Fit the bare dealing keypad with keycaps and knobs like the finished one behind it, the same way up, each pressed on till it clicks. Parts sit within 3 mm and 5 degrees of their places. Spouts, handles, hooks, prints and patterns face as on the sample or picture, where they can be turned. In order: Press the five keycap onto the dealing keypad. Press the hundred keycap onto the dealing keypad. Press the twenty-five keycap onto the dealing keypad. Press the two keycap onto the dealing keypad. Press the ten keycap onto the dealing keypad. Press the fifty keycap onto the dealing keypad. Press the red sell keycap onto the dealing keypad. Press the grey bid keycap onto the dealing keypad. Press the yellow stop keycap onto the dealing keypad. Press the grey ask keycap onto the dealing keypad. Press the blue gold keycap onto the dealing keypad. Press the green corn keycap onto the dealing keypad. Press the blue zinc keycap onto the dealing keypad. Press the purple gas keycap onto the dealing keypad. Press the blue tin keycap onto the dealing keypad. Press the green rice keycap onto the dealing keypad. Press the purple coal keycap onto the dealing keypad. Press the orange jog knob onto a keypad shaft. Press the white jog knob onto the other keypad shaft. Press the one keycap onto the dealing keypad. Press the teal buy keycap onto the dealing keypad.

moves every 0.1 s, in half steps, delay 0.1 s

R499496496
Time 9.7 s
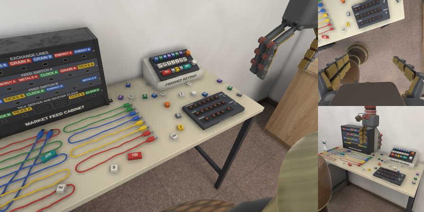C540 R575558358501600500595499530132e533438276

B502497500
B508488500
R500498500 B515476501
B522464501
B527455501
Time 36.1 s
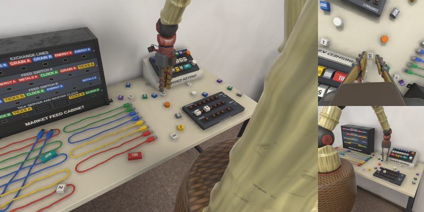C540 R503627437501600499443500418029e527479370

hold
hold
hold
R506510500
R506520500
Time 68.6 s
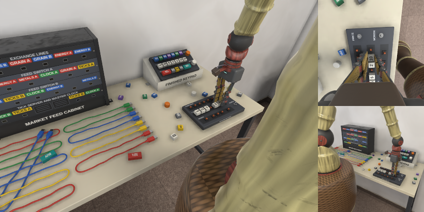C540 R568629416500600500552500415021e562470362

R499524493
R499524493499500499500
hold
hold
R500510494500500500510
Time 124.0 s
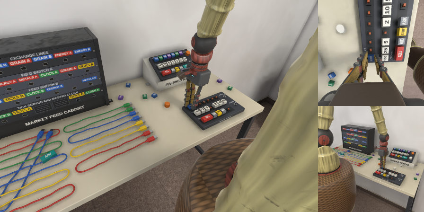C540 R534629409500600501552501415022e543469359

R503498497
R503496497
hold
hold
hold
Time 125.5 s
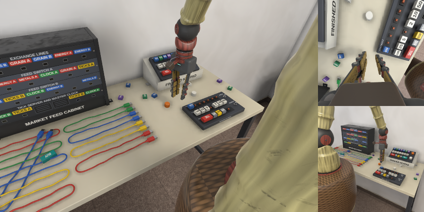C540 R517621417501600500580500440029e535467357

R394504546500430503500
R395508544500430503500
R405518540500436503500
R420524536503446503500
R449528522503464503500
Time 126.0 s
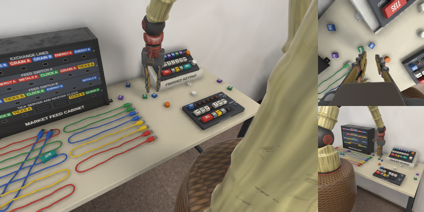C540 R488623429501600499600499500029e519477365

R474522511503482503500
R494510503500494503500
R503500500
hold
hold
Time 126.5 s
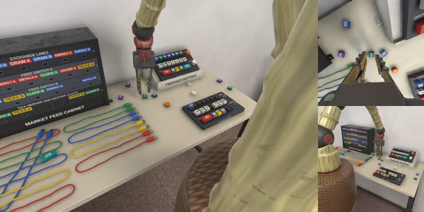C540 R481628433500600499598500517029e515483368

hold
hold
R504496499
hold
R504496499
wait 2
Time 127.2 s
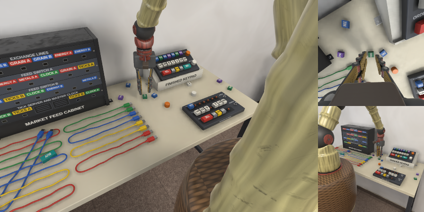C540 R481628433500600500599500517029e515483368

R503508500501498499500
R503520500501496499500
R504528499500496500500
R503526500501498501491
R503518500
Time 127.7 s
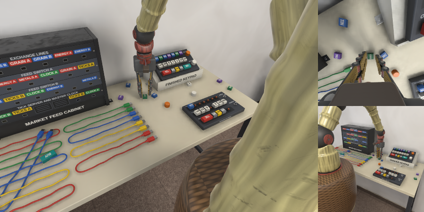C540 R481633433500600500598500519029e514486370

R501510499500500500487
hold
hold
hold
hold
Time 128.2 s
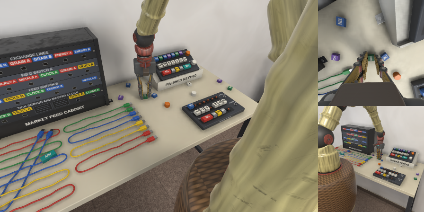C540 R481636433500600500598500520022e514488371

hold
hold
R503486497
R506470497501498501500
R520450495501484501500
R540440486500466500500
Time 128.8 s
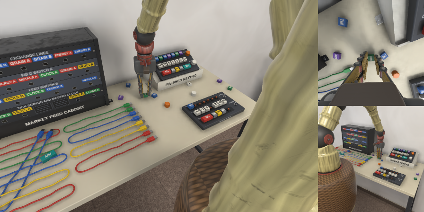C540 R482632433500600501598500521021e514486369

R558446479500448500500
R570460474499438499500
R574472472499432499500
R574480472499432499500
R574484472500432500500
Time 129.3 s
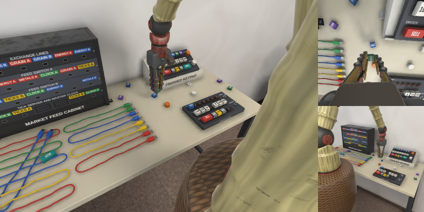C540 R498621427500600501574500568021e524474363

R574486472500432500500
R574490472499430499500
R575492474499430499500
R574496475500432500500
R575498474500432500500
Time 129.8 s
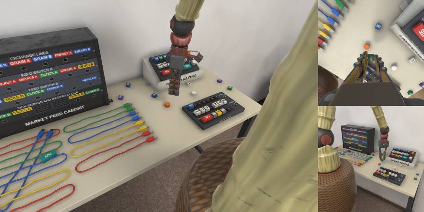C540 R517619420499600500519500598021e535467359

R575502471501430499500
R572504474501432499500
R565510475500438500500
R557514481500446500500
R540516486501462499500
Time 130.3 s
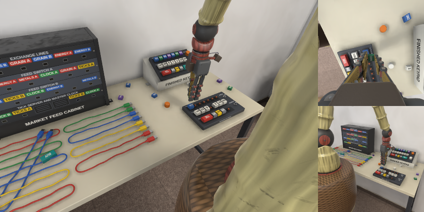C540 R536621414499600500460500592021e544465356

R521516490500480497500
R510510493499492499500
R503502497500496500500
hold
R500496497
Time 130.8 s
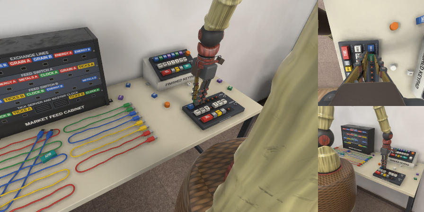C540 R540624413500600500447500585021e547466357

hold
hold
hold
R499496499
hold
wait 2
